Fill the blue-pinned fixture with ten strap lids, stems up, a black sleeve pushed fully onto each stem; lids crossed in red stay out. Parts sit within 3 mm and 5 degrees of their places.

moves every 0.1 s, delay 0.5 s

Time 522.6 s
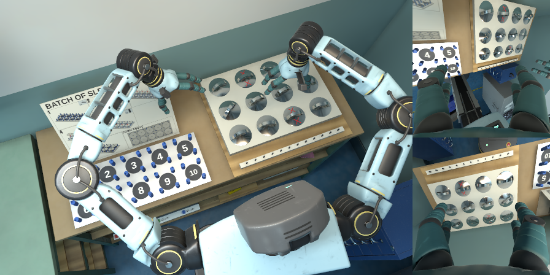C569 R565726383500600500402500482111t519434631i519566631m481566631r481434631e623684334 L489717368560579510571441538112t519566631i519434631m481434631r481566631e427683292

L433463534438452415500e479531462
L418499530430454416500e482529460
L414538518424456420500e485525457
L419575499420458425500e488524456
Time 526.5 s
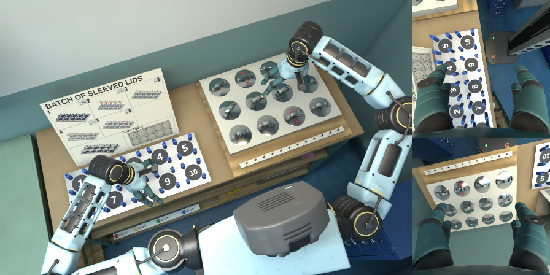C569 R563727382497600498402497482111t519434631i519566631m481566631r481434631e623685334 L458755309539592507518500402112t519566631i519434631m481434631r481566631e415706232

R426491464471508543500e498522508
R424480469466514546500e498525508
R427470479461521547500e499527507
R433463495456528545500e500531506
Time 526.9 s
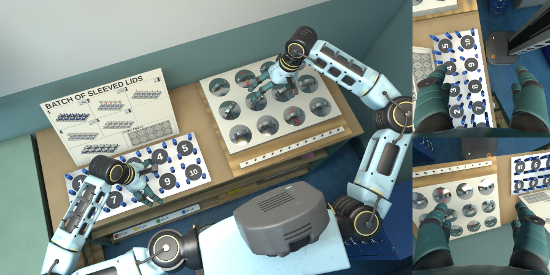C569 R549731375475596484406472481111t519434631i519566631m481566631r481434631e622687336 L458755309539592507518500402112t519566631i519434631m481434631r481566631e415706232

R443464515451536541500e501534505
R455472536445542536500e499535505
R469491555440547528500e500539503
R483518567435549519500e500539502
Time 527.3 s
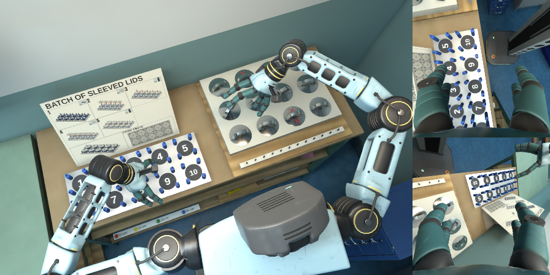C569 R524728363435566462427431505111t519434631i519566631m481566631r481434631e621694338 L458755309539592507518500402112t519566631i519434631m481434631r481566631e415706232

R495551569430549508500e502541499
R502582559428547497500e499539499
R498597538440541483500
R488589512463529468500e478519506
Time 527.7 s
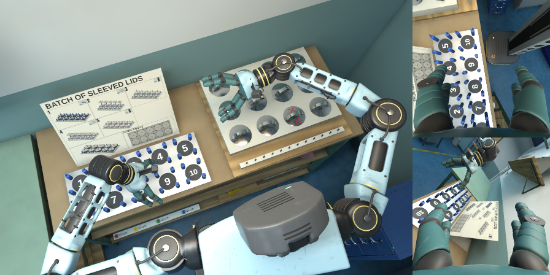C569 R505716368404511473473428564111t519434631i519566631m481566631r481434631e620703340 L458755309539592507518500402112t519566631i519434631m481434631r481566631e415706232

R479570488485515455500e468507509
R478554469497500448500e463497510
R485542456502490446500e459493510
R494534447502482447500e460491508
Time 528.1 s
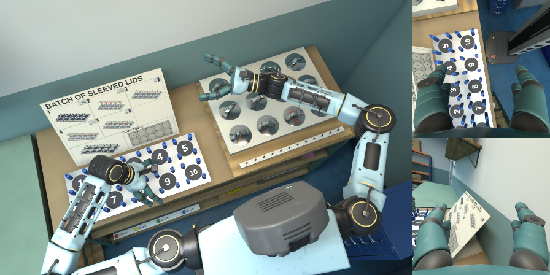C569 R501730390403501523523491597111t519434631i519566631m481566631r481434631e619714340 L458755309539592507518500402112t519566631i519434631m481434631r481566631e415706232

R504526441501477449500e462489506
R512519438499473452500e464490504
R518511438498471455500e463488503
R521504442496470459500e467490501
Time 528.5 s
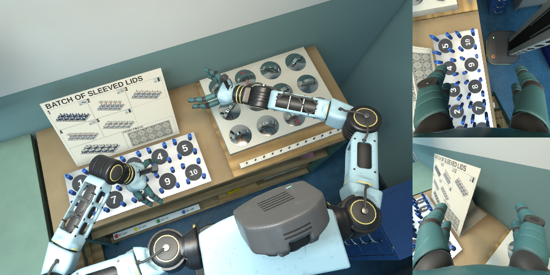C569 R495754389419548535537496593111t519434631i519566631m481566631r481434631e609716343 L458755309539592507518500402112t519566631i519434631m481434631r481566631e415706232

R524499447496471464500e471492500
R524495454495473469500e474491500
R523493462495476474500e477493499 Le500499502
R520492470495480478500e480494499
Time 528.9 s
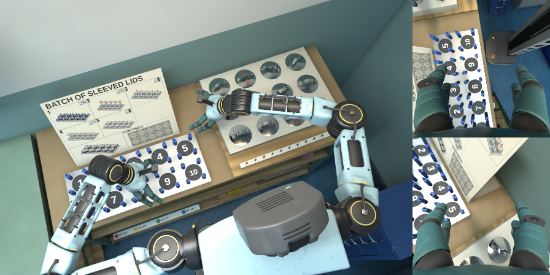C569 R497764370450584520507481598111t519434631i519566631m481566631r481434631e598713344 L458755309539592507518500402112t519566631i519434631m481434631r481566631e415706232

R516492478496485484500e484496498
R511494485498490489500e489497499
Re493499499
hold
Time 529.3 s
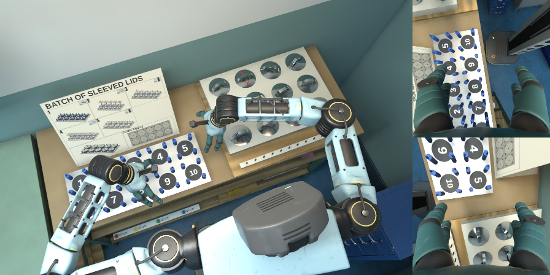C569 R505764354481598506470489595111t519434631i519566631m481566631r481434631e591710344 L458755309539592507518500402112t519566631i519434631m481434631r481566631e415707232

hold
hold
hold
hold
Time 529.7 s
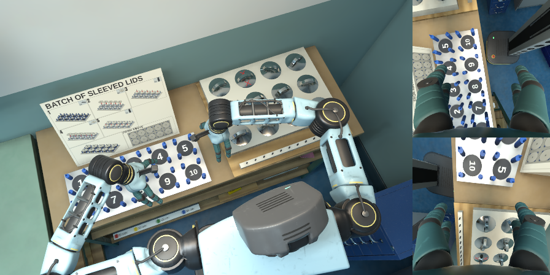C569 R509762347497600501454498589111t519434631i519566631m481566631r481434631e588709344 L458755309539592507518500402112t519566631i519434631m481434631r481566631e415706232

R502499499
R503499498500500500500
hold
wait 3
B505494497
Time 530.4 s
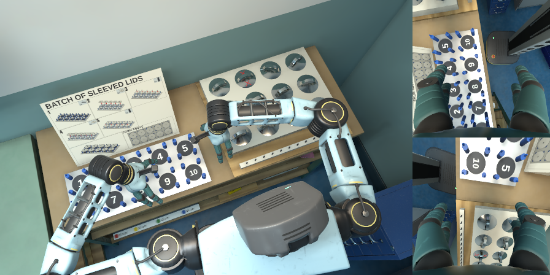C569 R510762346500600500453500588111t519434631i519566631m481566631r481434631e587709344 L458755309539592507518500402112t519566631i519434631m481434631r481566631e415706232

B514483490
R503500502 B524472484
B529465479
B530463479
B525469482
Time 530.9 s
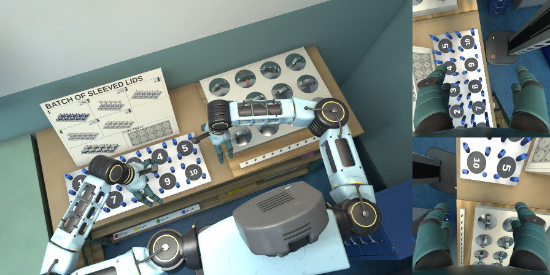C569 R510762346500600500453500588111t519434631i519566631m481566631r481434631e587709344 L458755309539592507518500402112t519566631i519434631m481434631r481566631e415706232

B516481489
hold
hold
hold
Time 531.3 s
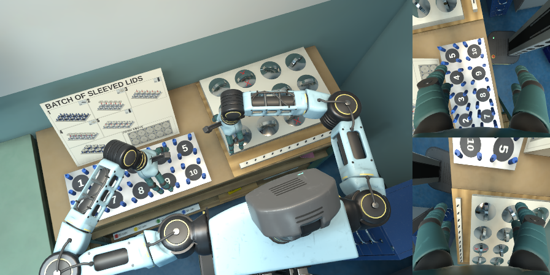C569 R526762360500600500457500590111t519434631i519566631m481566631r481434631e605709355 L472755325539592505513500401112t519566631i519434631m481434631r481566631e426706254

hold
hold
hold
hold
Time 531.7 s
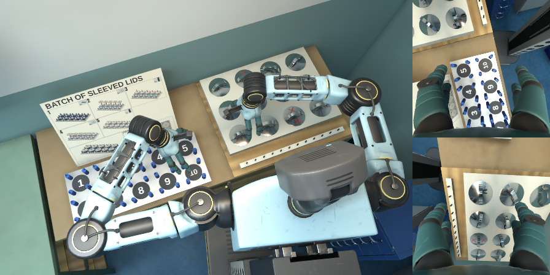C569 R535762367500600500460500592111t519434631i519566631m481566631r481434631e611709359 L480754334539592504510500401112t519566631i519434631m481434631r481566631e431706259

hold
hold
hold
hold
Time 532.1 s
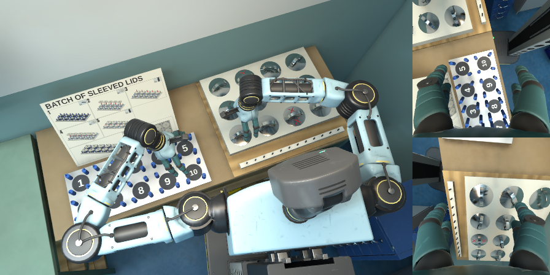C569 R534762367500600500460500591111t519434631i519566631m481566631r481434631e611709358 L479755333539592504510500401112t519566631i519434631m481434631r481566631e430706260

R503511500t500505500i500495500m500495500r500505500 Lt500495500i500505500m500505500r500495500
R503523500t500512500i500488500m500488500r500512500 Lt500488500i500512500m500512500r500488500
R503541500t500512500i500488500m500488500r500512500 Lt500488500i500512500m500512500r500488500
R504552501t500511500i500489500m500489500r500511500 Lt500496501i500503501m500503501r500497501
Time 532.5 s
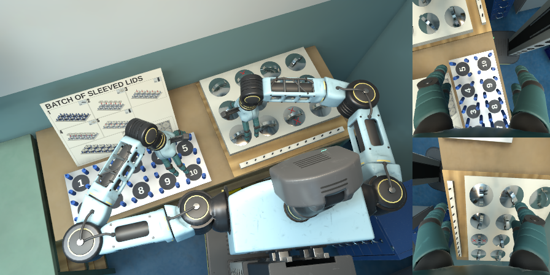C569 R534762366500600500459500591111t519434631i519566631m481566631r481434631e610709358 L479755333539592504510500401112t519566631i519434631m481434631r481566631e430706260

R504552501t500511500i500489500m500489500r500511500 Lt500489501i500518502m500518502r500482502
R503543500t500511500i500489500m500489500r500511500 Lt500497500i500504500m500504500r500496500
R502528499t500511500i500489500m500489500r500511500 Lt500487500i500521500m500521500r500480500
Rt500511500i500489500m500489500r500511500 Lt500503499i500496498m500496498r500505498
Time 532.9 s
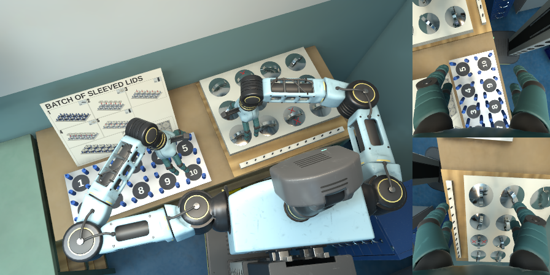C569 R534766367500600500460500591100t519442631i519559632m481559632r481441632e611712358 L479755333539592504510500401100t519558631i519441631m481441631r481559632e430706260

Rt500511500i500489500m500489500r500511500
Rt500512500i500489500m500489500r500511500
Rt500512500i500489500m500489500r500512500
Rt500512500i500488500m500488500r500512500
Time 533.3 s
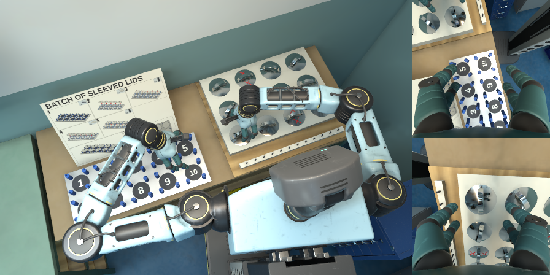C569 R535782367500600500460500591074t519456631i519546632m481546632r481454631e611719358 L479755334539592504510500401081t519549632i519452633m481452633r481547633e430706260

Rt500506499i500489499m500489499r500511499
Rt500504499i500494499m500494499r500506499 Li500499500m500499500
R501504499t500503499i500497499m500497499r500503499
R501514499500501500500t500508498i500490497m500490497r500510497
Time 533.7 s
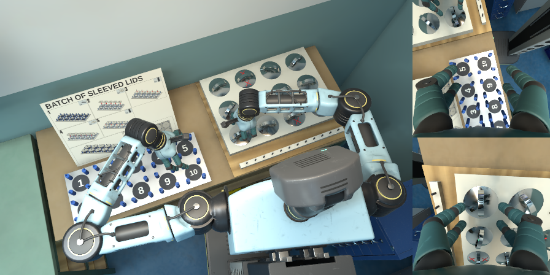C569 R535784367500600500460500591047t519470631i519534632m481534632r481466632e611720358 L479755333539592504510500401086t519551631i519450631m481450631r481551631e430706260

R501524499t500501500i500496499m500496499r500504499e497509498
R501529499t500507498i500487496m500487496r500513496e496509498
R501526498t500496502i500503502m500503502r500497502e496509498
Rt500496501i500504502m500504502
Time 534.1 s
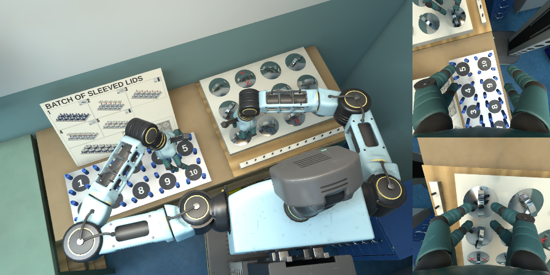C569 R535784367500600500460500591028t519479631i519523631m481523631r481477631e611720357 L479755333539592504510500401087t519552631i519449631m481449631r481552631e430706260

R502508499
hold
hold
R501499499
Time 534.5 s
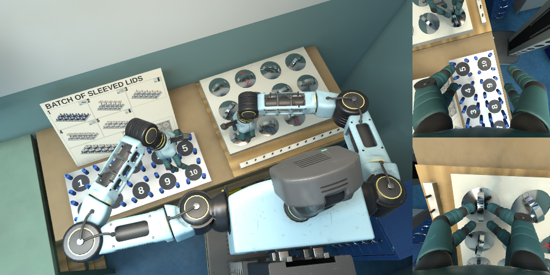C569 R535790367500600500460500592017t519483630i519516629m481516629r481484629e610722357 L479755333539592504510500401088t519552631i519448631m481448631r481552631e430706260

hold
hold
hold
hold
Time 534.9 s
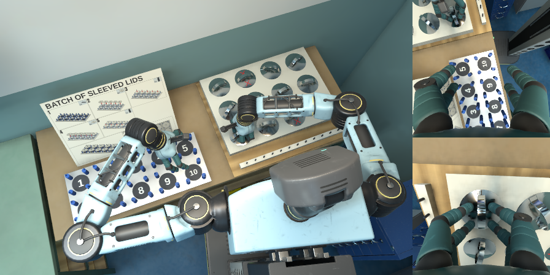C569 R535795367500600500460500592024t519479631i519520631m481520631r481480631e610724357 L479755333539592504510500401088t519552631i519448631m481448631r481552631e430706260

hold
Rt500504500i500495500m500495500r500506500
hold
Rt500504500i500495500m500495500r500506500
Rt500504500i500495500m500495500r500506500
Rt500504500i500495500m500495500r500506500
Rt500504500i500495500m500495500r500506500
Rt500504500i500495500m500495500r500506500
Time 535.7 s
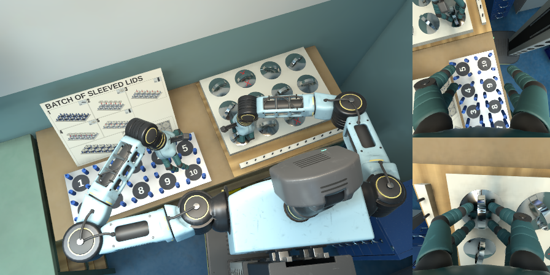C569 R535794367500600500460500592019t519482631i519517631m481517631r481483631e610724357 L479755333539592504510500401088t519552631i519448631m481448631r481552631e430706260

Rt500504500i500495500m500495500r500506500
Rt500504500i500495500m500495500
Ri500499500m500500499r500501499
Rt500506497i500489495m500489495r500512494
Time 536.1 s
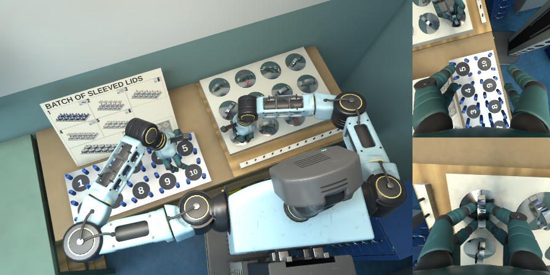C569 R535794367500600500460500592009t519487631i519512631m481512631r481490631e610724357 L479755333539592504510500401088t519552631i519448631m481448631r481552631e430706260

Rt500513493i500478487m500478487r500523486
Rt500518489i500471480m500470480r500530479
Rt500516491i500474483m500471481
R500496499m500472482r500527481 L503499501500500499500
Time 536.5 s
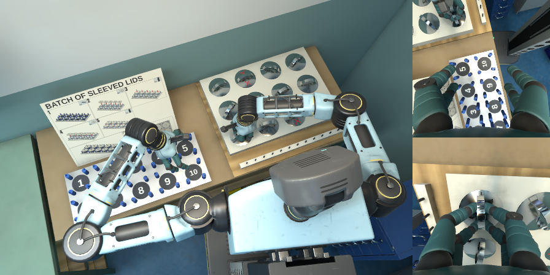C569 R535794367500600500460500592002t519490631i519508632m481509632r481493632e610724357 L479755333539592504510500401088t519552631i519448631m481448631r481552631e430706260

R500490499t500513493i500478486m500475484r500525484 L507500505500500496500
R501480499t500509496i500484491m500480489r500519489 L513500510501500492500
R501469500 L520501517502500488500
R504464501499501504500 L527501523502500484500
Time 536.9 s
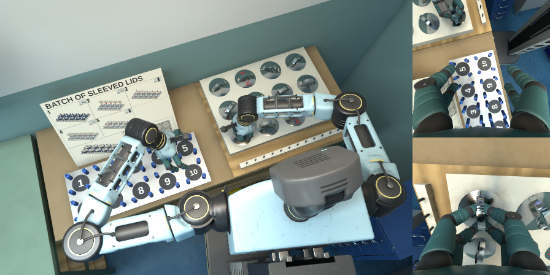C569 R535794367500600500460500592000t518494629i519504629m481506630r481497630e610724357 L479755333539592504510500401088t519552631i519448631m481448631r481552631e430706260

R509467504496502513500t501510495i500482490m500479488r500521488 L531501528502500481500
R514472508494503522500t501512493i500480487m500476485r500524485 L535501530502500479500
R518477510492504528500t501514492i500477485m500473483r500526482 L537501532503500478500
R520478512492505531500t500515492i500476484m500472482r500527481 L538501532503499478500
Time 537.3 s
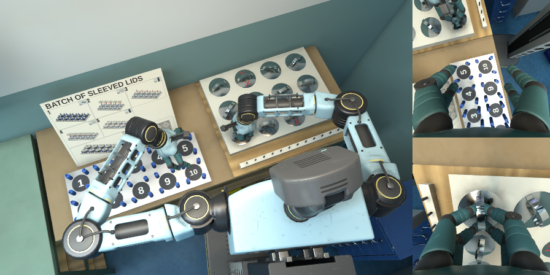C569 R535789367500600500460500592000t518494629i519504629m481507630r481497630e610722357 L483755336545589504510499401088t519552631i519448631m481448631r481552631e429706263

R520478512491505532500e562514480 L537501533503499478500
R520478512491506533500e557515476 L536502532503499478500
R520478512491506533500e553516472 L536502533503499477500
R520479512492506534500e547518470 L537502533503499477500
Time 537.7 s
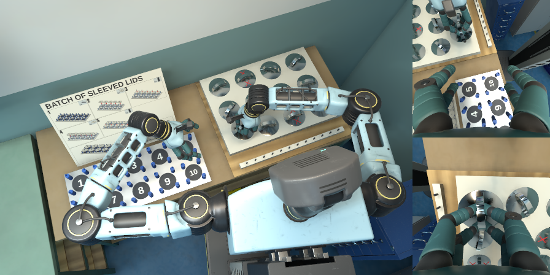C569 R538780369481598495463497593000t519494629i519504629m481506630r481497630e623721357 L493755346563577505509499400088t519552631i519448631m481448631r481552631e428708273

R521479512492506534500 L537502533503499477500
R521480513492505534500 L538502533503499477500
R520480513492505534500 L537503533503499477500
R519480513492506534500 L537503533503499478500e518533538
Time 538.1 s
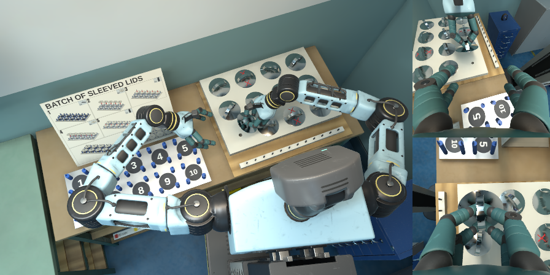C569 R543773373448585488470495595000t518494628i519504629m481506630r481497630e642726350 L505755357580559507509499400088t519552631i519448631m481448631r481552631e428711284

R519480512491506534500 L538503532503499478500e522541534
R516481512491506534500 L537502529503499478500e525546529
R511483510492506533500 L535502524502498479500e527547523
R503487508492505531500 L531501517502498481500e525542516
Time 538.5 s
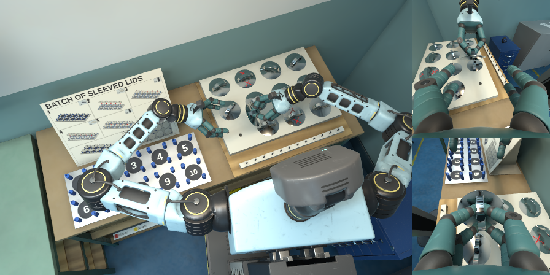C569 R548765377421559485478494597000t518494628i519503629m481506630r481497630e654732340 L517756367592538508509499400088t519552631i519448631m481448631r481552631e431717297

R495492504494505526500 L525501511502498485500e522535510
R491497501495504520500 L517500505501499489500
R492499499 L510500502
hold
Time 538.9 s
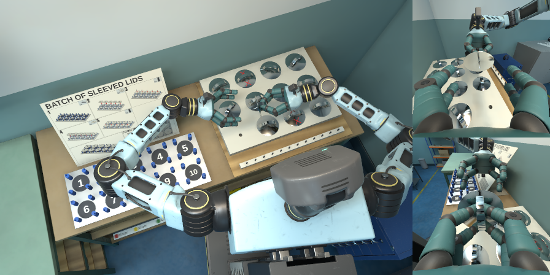C569 R553758381404526487485497599000t518494628i519503629m481506630r481497630e658740332 L528756377598515508509500400088t519552631i519448631m481448631r481552631e438730307

hold
R499499499500500501500
hold
L501499499501499500500t500503500i500497500m500497500r500502500
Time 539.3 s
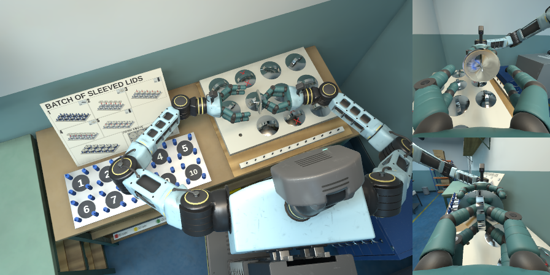C569 R551756382401502490490500600000t518494628i519503629m481506630r481497630e655748328 L535756380600501509509500400088t519552631i519448631m481448631r481552631e444739310

L509499499503499501500
Rt501515492i499477485r500527482 L519498499505498502500r500502500e507509502
Ri499477485 L527498499505498503500e512514504
Ri499477485e497503499 L530498500e514516505
Ri499476485 L523498500e512512505
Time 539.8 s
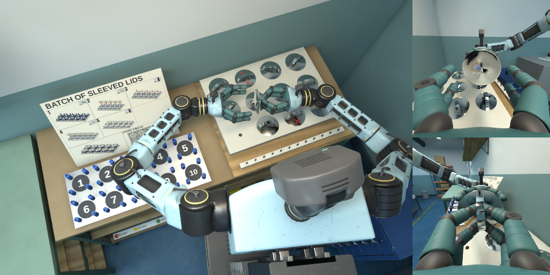C569 R551756382400500490490500600000t518494628i519503629m481506630r481497630e654749328 L535756381600500510510500400088t519552631i519448631m481448631r481552631e444739310

Ri499476485 L513499500
R500500498i499476485
Ri499476485
Rt501510495i498483490m500479487r500521487
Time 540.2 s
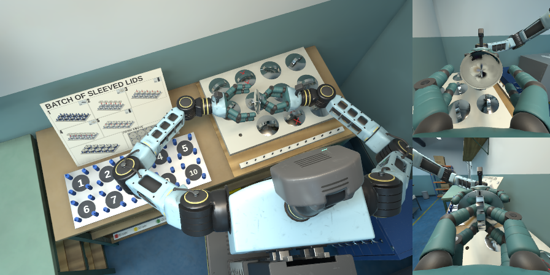C569 R550756382400500490490500600000t518494628i519504629m481506630r481497630e654749328 L541756381599502511511504401093t519555631i519446631m481446631r481554631e447743311

Rt501509496i498484491m500480489r500519489
Ri498484492 Lt500496500i500504500m500504500r500495500
Ri498484492
Ri498484491 Lt500496500i500504500m500504500
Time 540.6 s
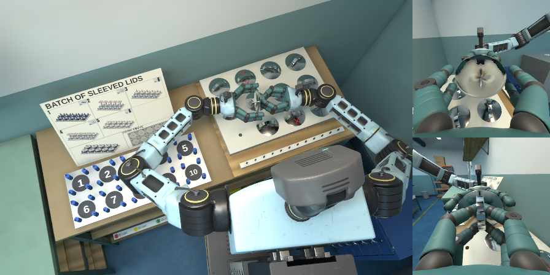C569 R551756382400500490490500600000t518494628i519503629m481506630r481497630e654750328 L546756381599503512512505401093t519555631i519446631m481446631r481554631e448744311

Ri498484491 Lt500496500i500505500m500505500r500495500
Ri498484491 Lt500496500r500495500
Ri498484491 Lt500496500i500505500m500505500r500495500
Ri498484491 Lt500496500i500505500m500505500r500501500
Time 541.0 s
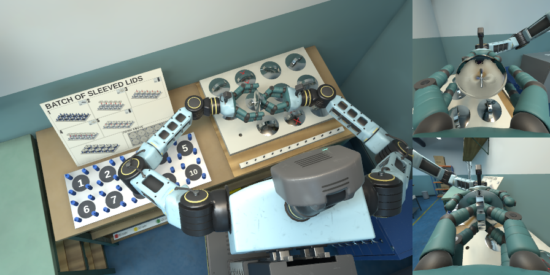C569 R551756382400500490490500600000t518493629i519504629m481507630r481497630e654750328 L546756381599503512512505401088t519552631i519448631m481448631r481551631e448744311

Ri498484491 Lt500499500i500503500m500503500r500497500
Ri498484491 Lt500495500i500508500m500508500r500490500
Ri498484491 Lt500492500i500513500m500513500r500484500
Ri498484491 Lt500491500i500514500m500514500r500484500
Ri498484491
Ri498484491
Ri498484491
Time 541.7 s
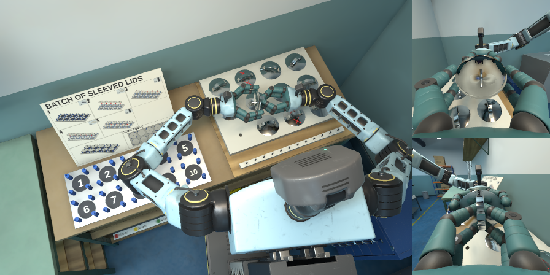C569 R550756382400500490490500600000t518493629i519504629m481507630r481497630e654750328 L546756381599503512512505401077t519547631i519454631m481453631r481547631e448744311

Ri498484491
Ri498484491
Rt500508496i498487493m500484491r500516491
Rt500503499i499495498m500494497r500506497
Rt500499500i500501500m500501500r500499500
Rt500497500i500503500m500503500r500497500
Rt500495500i500504500m500504500r500495500
Rt500487501i500514500m500511500r500485500
Rt500486501i500516500m500511500r500484500
Rt500493501i500511501m500508500r500489501
hold
Ri500501501
hold
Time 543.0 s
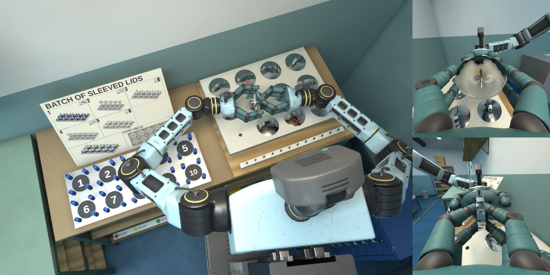C569 R551756382400500490490500600003t518489629i519508630m481511631r481492630e654750328 L546756381599503512512505401076t519546631i519454631m481453631r481546631e448744311

R504499499 L498499499
R509499500e501502497 L496499499
R517500501e503503493 L492499498e499504495
R523500501e506502492 L487500496e497505491
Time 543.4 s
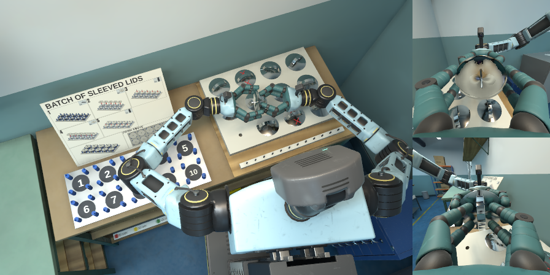C569 R551756382400500490490500600025t518479630i519521631m481520631r481479631e654750328 L546756381599503512512505401076t519546631i519454631m481453631r481546631e448744311

R521502500501500495500 L471502490499499505500e487499480
R514504499501499489500 L454504483498498511500e474485471
R506506497502499483500 L438507476496497516500
R502507496502499480500 L429508472495497519500
R502508496503499478500 L424509470494498520500
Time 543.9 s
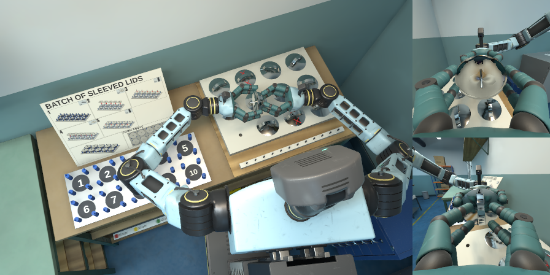C569 R555756382400500491491500600025t518480630i519521631m481520631r481479631e655750326 L543756381599503512512505401076t519546631i519454631m481453631r481546631e448745310

R503509497503499478500 L424508469494498521500
R503509497503499477500 L424509469494498521500
R503509497503500477500 L424508469494498521500
R503508497503500477500 L424509470494498521500
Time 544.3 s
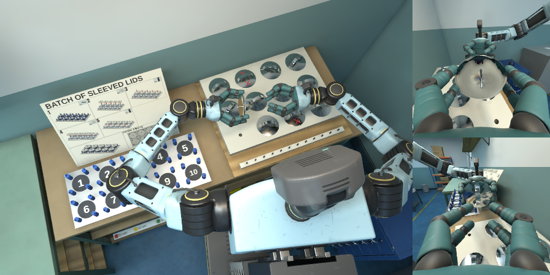C569 R558758382402515490490500599025t518480630i519521631m481520631r481479631e659745326 L527758375597517515515504401076t519546631i519454631m481453631r481546631e438738299

R503508497503500477500 L423508470494498521500
R503508497503499478500 L423508470495498521500
R502509497503499478500 L423509469494497521500
R502509497503499477500 L424509469494497521500e502467475
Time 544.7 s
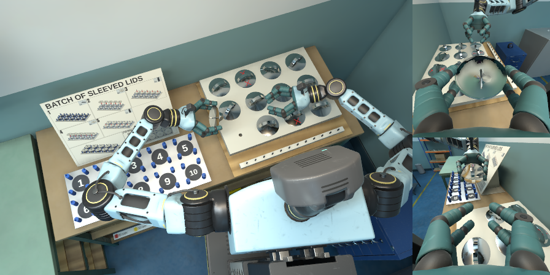C569 R559761381407535490489500599025t518480630i519521631m481520631r481479631e661740329 L505761367592537516517501401076t519546631i519454631m481453631r481546631e431726289

R502509497503499477500 L424509469494497522500e504472478
R502509497503499477500 L424509469494498522500e505475480
R502509497503500477500 L423509469494497522500
R502509497503500477500 L424509470494497521500
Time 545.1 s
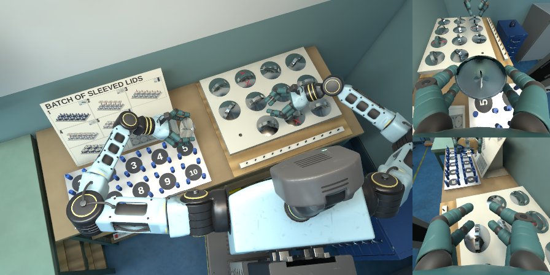C569 R560765380420560491488499599025t518480630i519521631m481520631r481479631e660733334 L477765356579559516521499402076t519546631i519454631m481453631r481546631e428706275

R502509497503500477500 L424509470494497521500
R502509496503499478500 L424509470494497521500
R502510497503499478500 L424510469494497522500
R502510497503499478500e476489519 L424510469494497522500
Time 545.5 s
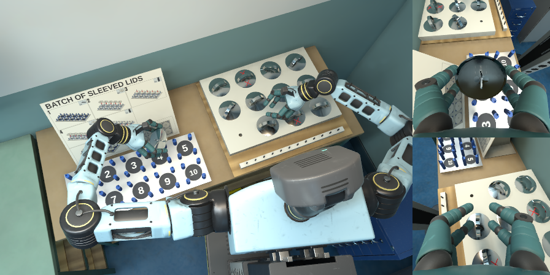C569 R561769380438578492487499599025t518479630i519521631m481520631r481479631e657730339 L453769347562577514524499403076t519546631i519454631m481453631r481546631e429697269

R501510497503500477500 L425509469494497522500
R501510496503500477500 L425509469494497522500
R502510496503500477500 L425510470494497522500
R502513497503499479500 L425511470494497522500
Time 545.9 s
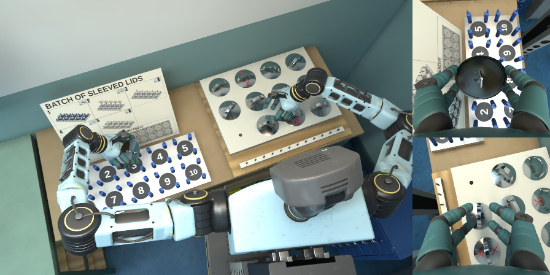C569 R561772379459591495486500599025t518480630i519521631m481520631r481479631e651727345 L428772338544589511528498404076t519546631i519454631m481453631r481546631e431693266

R502516497503499482500 L428513471494497521500
R502519498502499487500 L444519477495498517500
R501519498 L463525484497499512500
R501514499 L481522491
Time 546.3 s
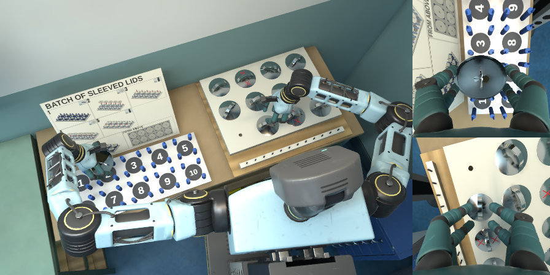C569 R562776378483598497485500599025t518479630i519521631m481520631r481479631e643724350 L404776328522597506531499405076t519546631i519454631m481453631r481546631e431691266

hold
L498505497
hold
L501500498500500501500
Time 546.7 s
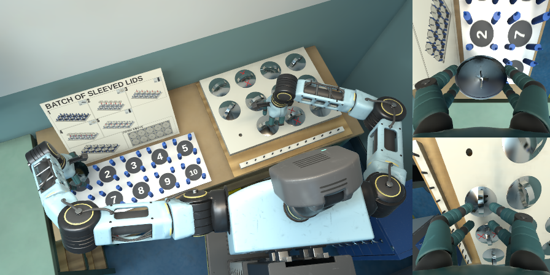C569 R562782378499600499484500599025t518480630i519521631m481520631r481479631e636724353 L384782321504600501534500406076t519546631i519454631m481453631r481546631e430695268

hold
hold
hold
hold
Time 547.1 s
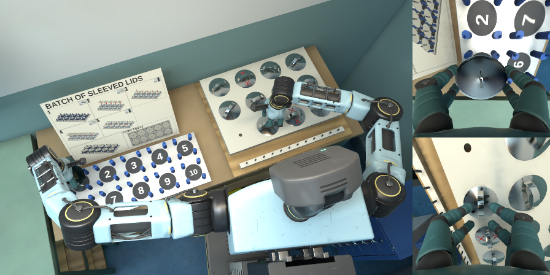C569 R563784378500600500484500599025t518480630i519521631m481520631r481479631e635725353 L382785320501600501534500406076t519546631i519454631m481453631r481546631e429696269

R502500499
hold
hold
R501500499
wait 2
R501505499 L502506499
R501511499 L502514499500499499500
R501520499500499500500 L502522499501499499500
R501524499 L502526500
R502524499 L501523499
